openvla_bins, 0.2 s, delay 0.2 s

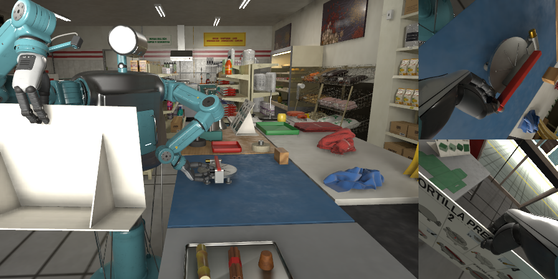R -376 -50 651, 1 87 49, 1 49 -87, 0, tips 14 40 124, 22 51 125, 6 52 125. L 6 136 1259, 99 -4 13, 3 -87 -49, 11, tips 15 -34 124, 25 -60 125, 6 -60 124. Base. Camera 504, -1 -97 -23

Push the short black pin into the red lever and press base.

128 128 128 128 128 128 1 128 128 128 128 128 128 128 128 128 128 128 128 128 128 128 48 128 130 128 128 125 128 128 127 128 128 128 128
